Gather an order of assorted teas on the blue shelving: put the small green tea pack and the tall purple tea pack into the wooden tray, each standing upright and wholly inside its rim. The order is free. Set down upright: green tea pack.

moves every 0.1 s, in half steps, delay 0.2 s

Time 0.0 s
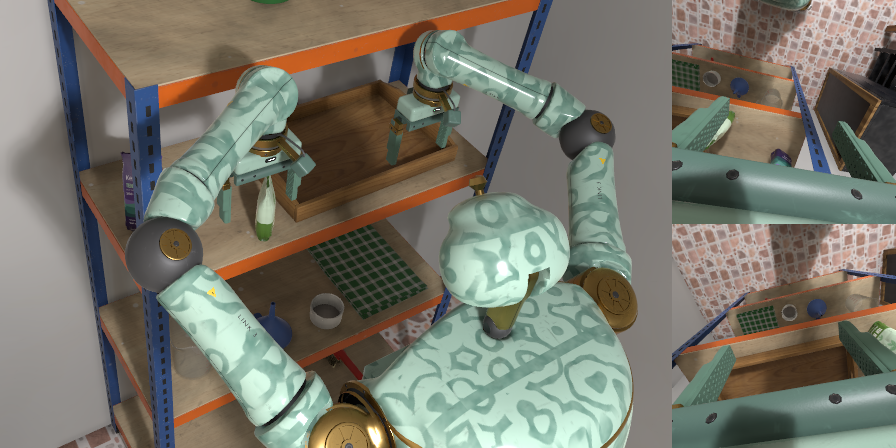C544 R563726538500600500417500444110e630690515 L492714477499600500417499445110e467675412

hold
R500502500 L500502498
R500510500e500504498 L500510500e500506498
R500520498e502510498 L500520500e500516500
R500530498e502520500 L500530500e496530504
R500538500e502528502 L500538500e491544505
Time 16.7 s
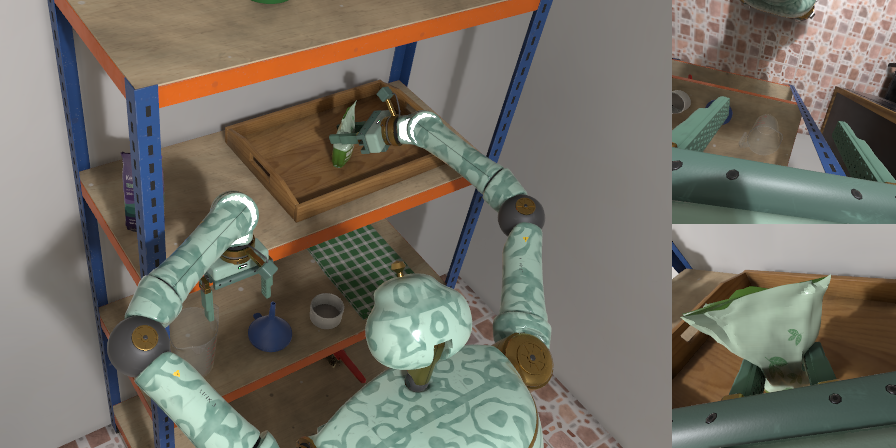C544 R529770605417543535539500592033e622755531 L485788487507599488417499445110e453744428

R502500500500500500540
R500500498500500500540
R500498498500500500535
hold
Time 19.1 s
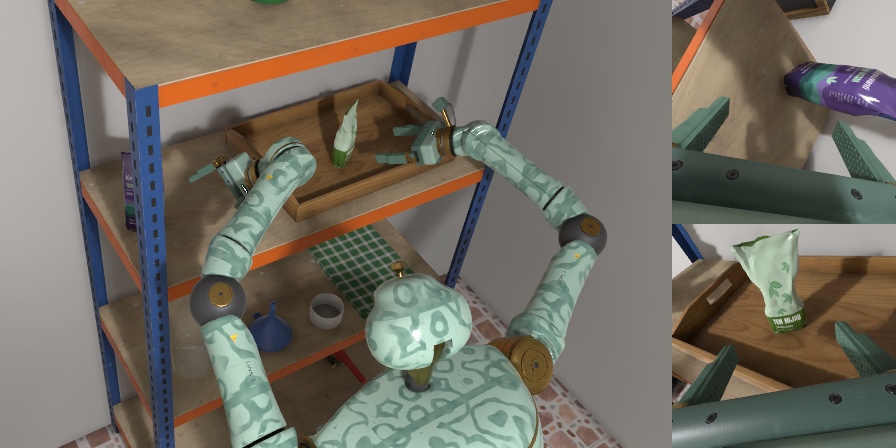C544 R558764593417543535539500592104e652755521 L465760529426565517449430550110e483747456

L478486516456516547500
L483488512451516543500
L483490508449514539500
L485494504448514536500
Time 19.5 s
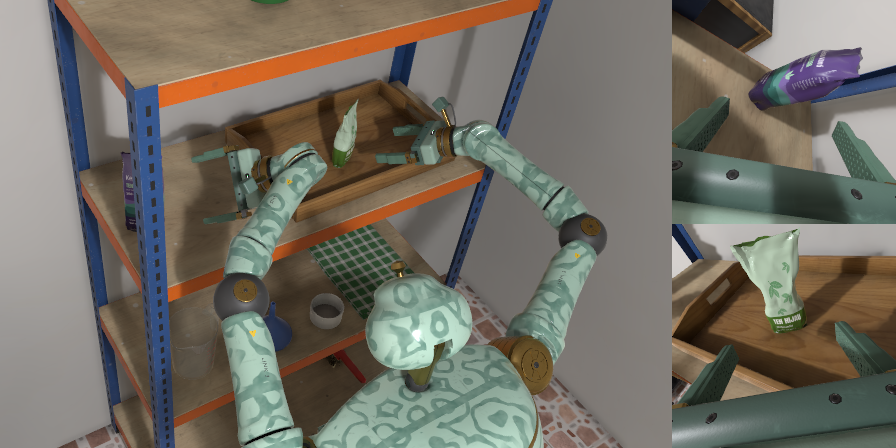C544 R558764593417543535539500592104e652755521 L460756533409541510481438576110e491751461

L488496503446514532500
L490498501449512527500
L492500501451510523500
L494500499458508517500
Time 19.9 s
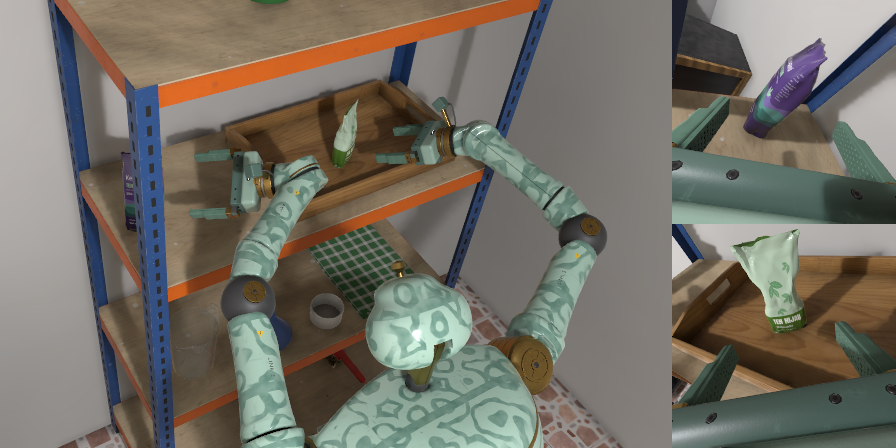C544 R557764593417543535539500592104e652755521 L458755534403521507500471596110e491754462

L494500499468506513500
L496500498483504506500e494494497
hold
hold
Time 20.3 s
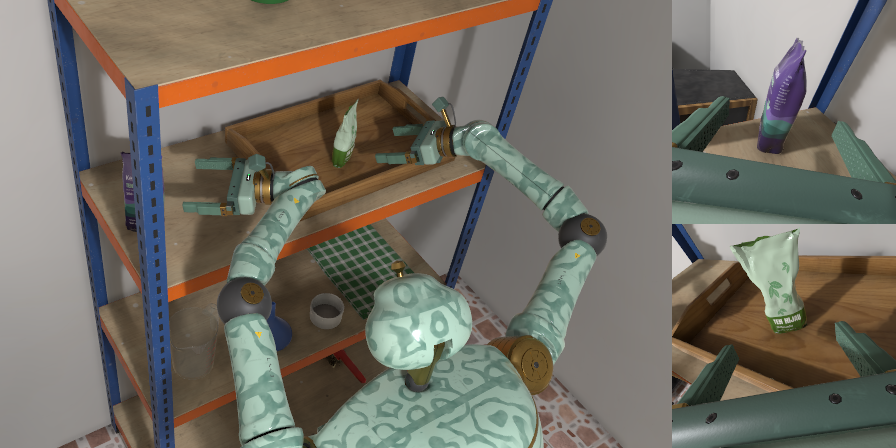C544 R558764593417543535539500592104e652755521 L456756534401512507507499600110e489755461

hold
hold
hold
hold
L500496496
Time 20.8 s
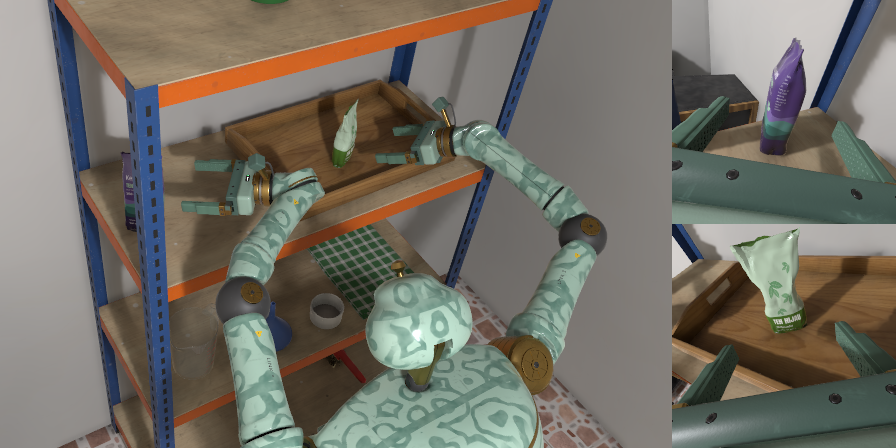C544 R558764593417543535539500592104e652755521 L456756534401512508508500600110e489755461

hold
L500498498
hold
hold
L472506501
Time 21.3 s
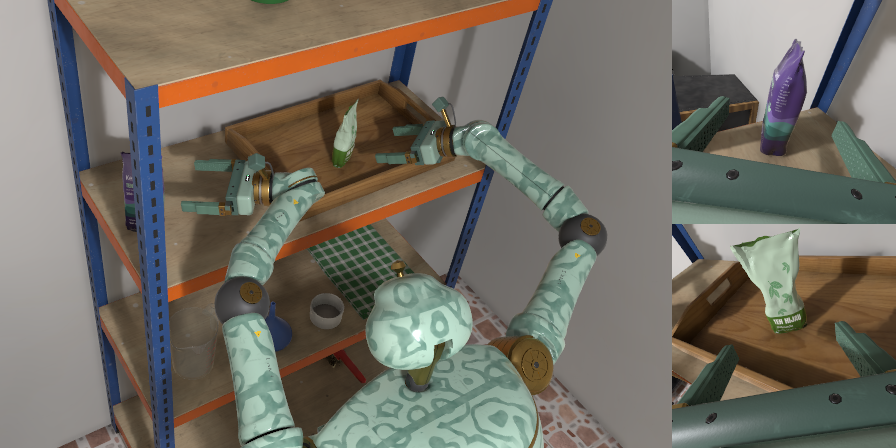C544 R557764593417543535539500592104e652755521 L456755534401512508508499600110e489754461

L441514506500500502500
L423520508500502502500
L422522510500502502500
L429520508500502502500
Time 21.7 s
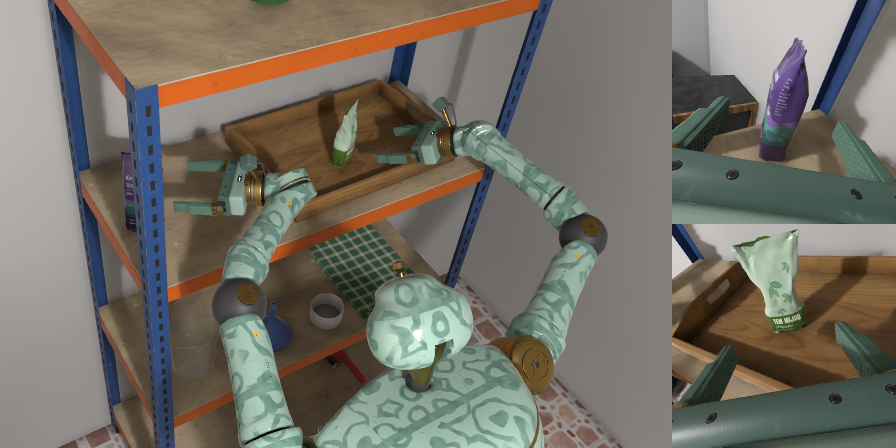C544 R558764593417543535539500592104e652755521 L448758535401512508508500600110e485756460

L437518507
L445514506
L453512505
L466510502
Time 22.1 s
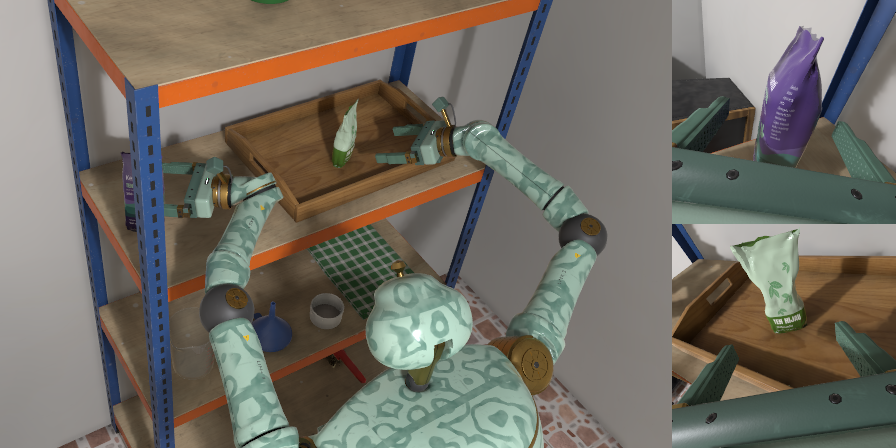C544 R558764593417543535539500592104e652755521 L433762537401511508508500600110e482759460

L476506501
L488502501
L496500500
hold
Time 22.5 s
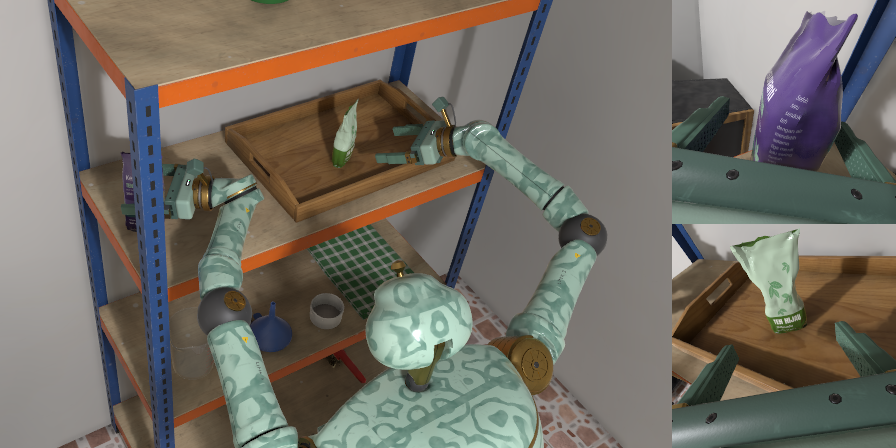C544 R557764593417543535539500592104e652755521 L426764537401511509509500600110e482761460

hold
L500498498500500500460
L502498498500500500460
L502498498500500500460
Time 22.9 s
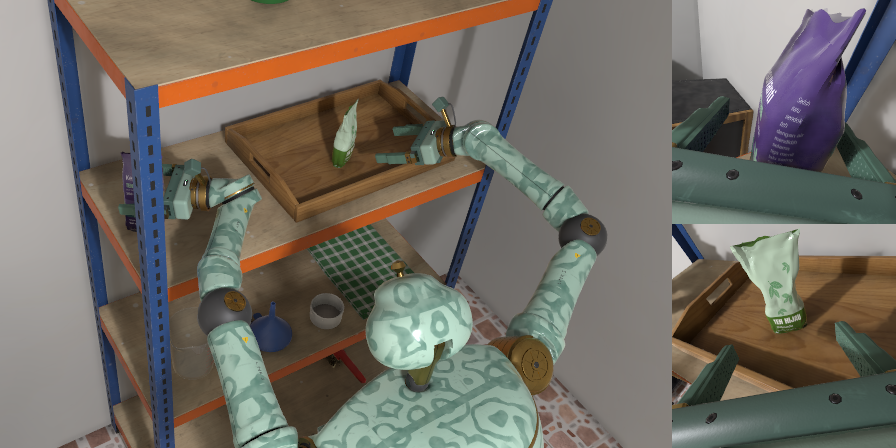C544 R557764593417543535539500592104e652755521 L426764537401511509509500600110e482761460

L500498498500500500460
L500498498500500500460
hold
hold
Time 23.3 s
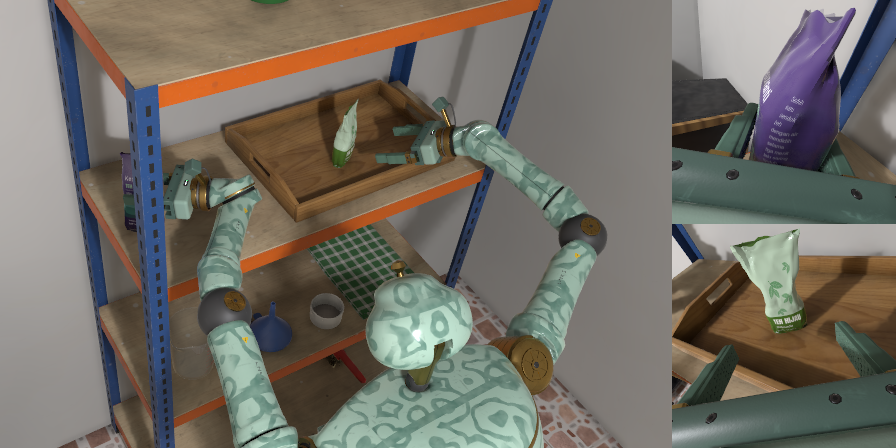C544 R557764593417543535539500592104e652755521 L426764537401511509509500600031e482761460

hold
L500484500
L500468500
L502452498
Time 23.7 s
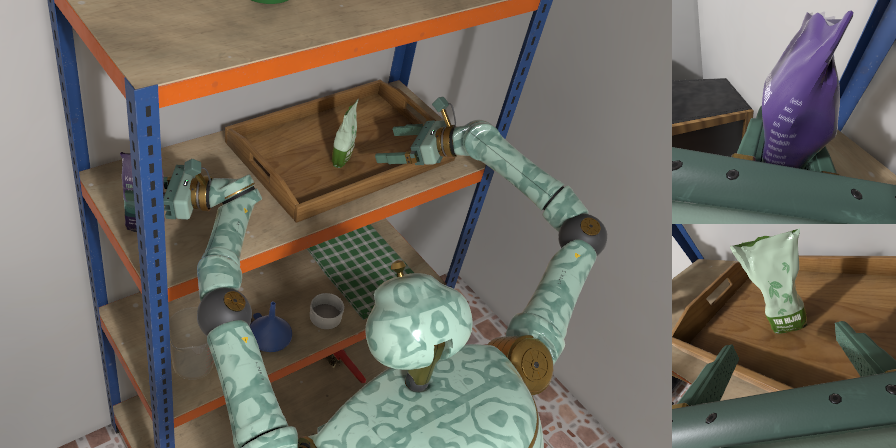C544 R557764593417543535539500592104e652755521 L426763537401511509509500600030e482761460

L502446498
L500462498
hold
L500496498
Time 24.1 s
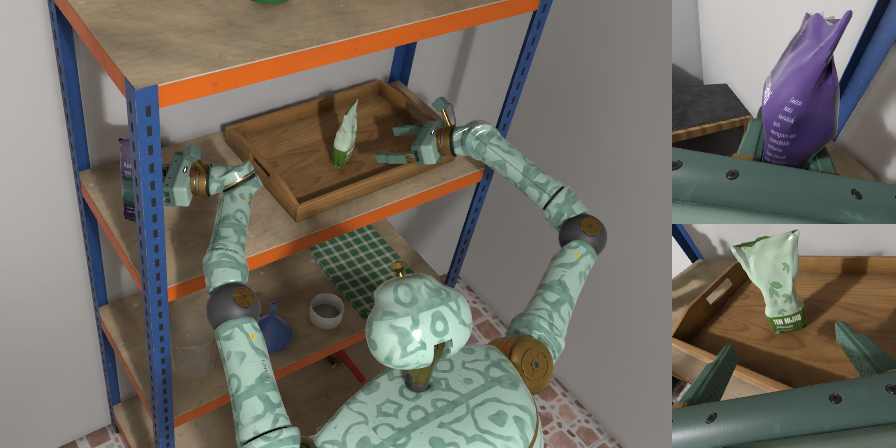C544 R558764593417543535539500592104e652755521 L426754537401511509509500600030e486758461

hold
hold
hold
hold
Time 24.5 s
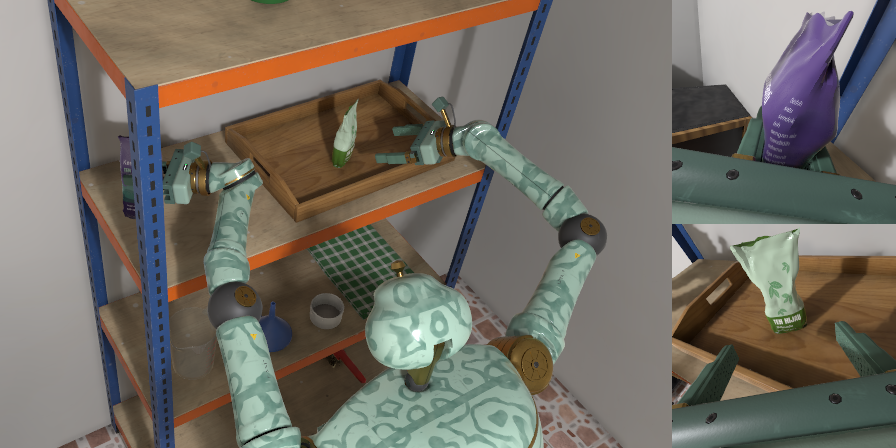C544 R557764593417543535539500592104e652755521 L426754537401511509509500600030e486758461

L524480501502502502500
L552460504502504502500
L578448509500508500500
L589450512500514500500e519460494
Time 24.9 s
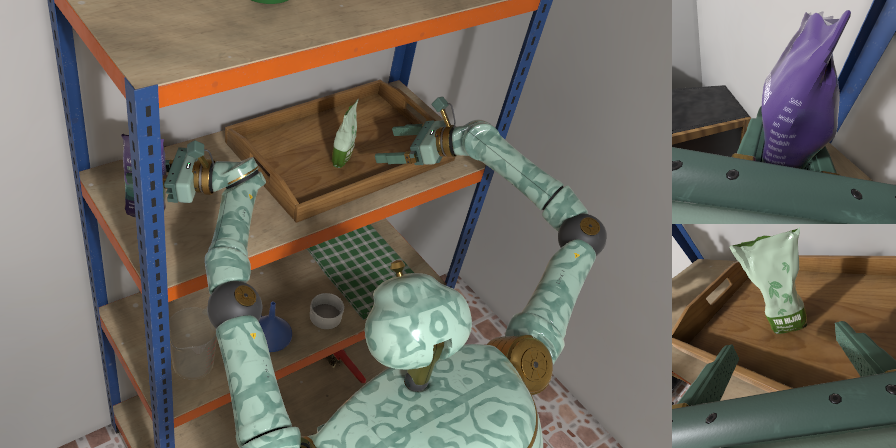C544 R557764593417543535539500592104e652755521 L431751538401510510510500599030e487756461

L597456515500520500500e509458489
L599462515500524500500e507462489
L605470518500528500500e505468489
L608476522500532500500e507470489
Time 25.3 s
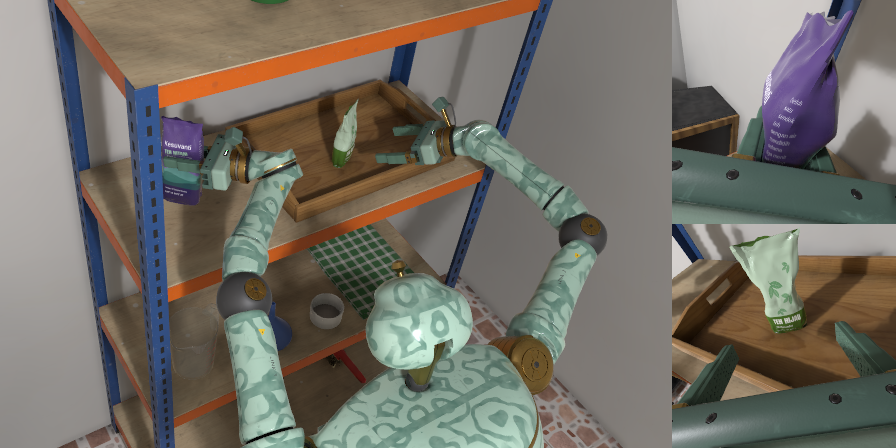C544 R557764593417543535539500592104e652755521 L451742542403510523523500597030e490748459

L606482524500534500500
L602488525500536500500
L596492527500536500500
L589496530500536500500
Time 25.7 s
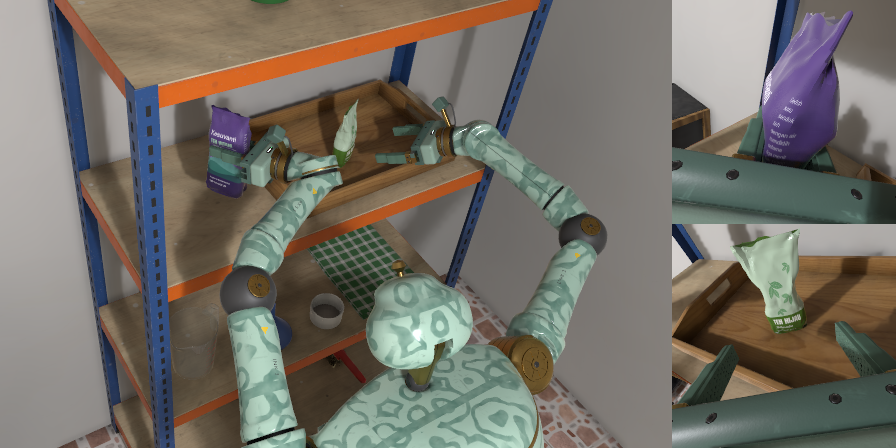C544 R558764593417543535539500592104e652755521 L473738548412510546546500589030e492743457

L583496533500538500500
L577496535502538500500
L568496536502536500500e503492494
L562498537500536500500
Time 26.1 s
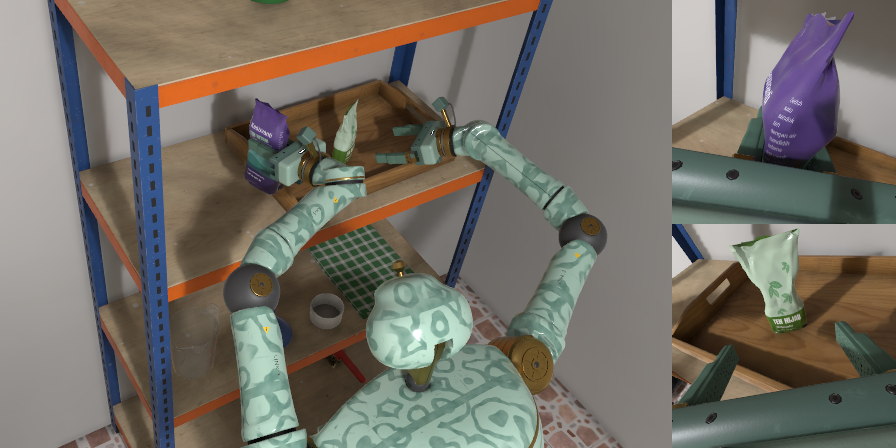C544 R558764593417543535539500592104e652755521 L491738555427510568568500573030e493741457

L558500543500538500500
L553504546500538500500
L545506551500536500500
L538512557500534500500
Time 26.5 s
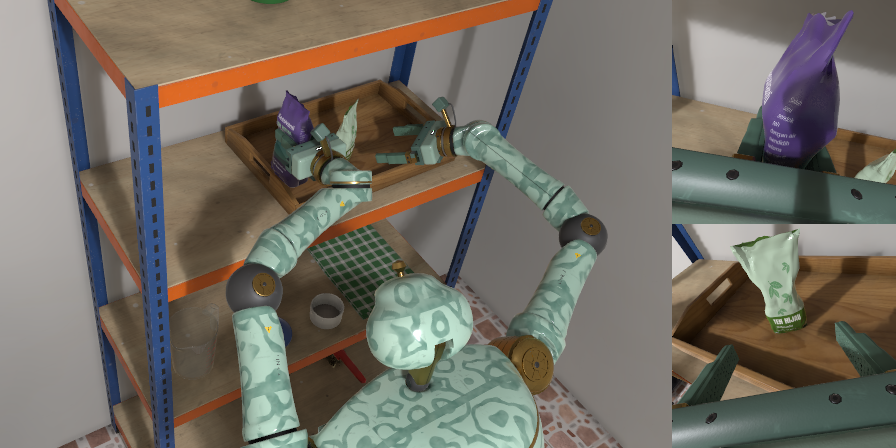C544 R558764593417543535539500592104e652755521 L503738564448510585585500553030e494742457

L532526558502530500500
L526540557502524500500
L517552544500514500500
L509556529
